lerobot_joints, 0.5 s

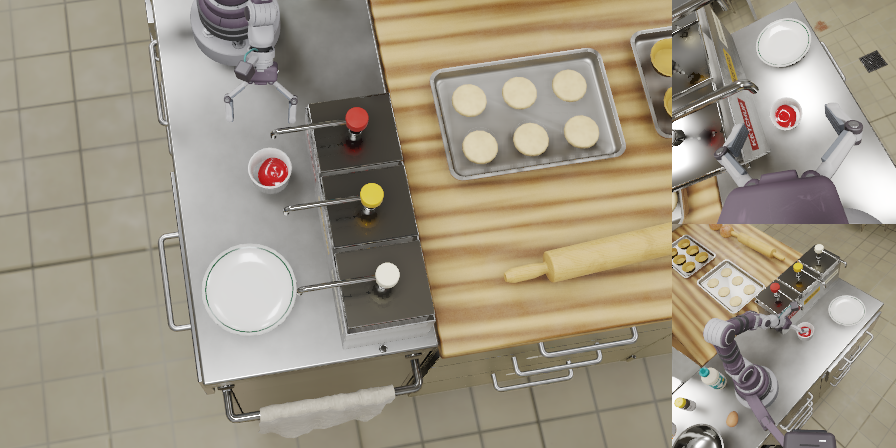R joints -16 0 15 144 21 -4 -155, 269 64 168, 70 0 -72, 1 -100 0, 92. Camera 932 149 1717, -30 3 -95, -2 100 3
{"j1.pos": -16.2, "j2.pos": 0.3, "j3.pos": 15.2, "j4.pos": 144.0, "j5.pos": 21.3, "j6.pos": -3.6, "j7.pos": -155.4, "grip.pos": 100}

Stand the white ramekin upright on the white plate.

{"j1.pos": -14.5, "j2.pos": 43.9, "j3.pos": 8.4, "j4.pos": 143.0, "j5.pos": 26.7, "j6.pos": -59.7, "j7.pos": -155.2, "grip.pos": 100}
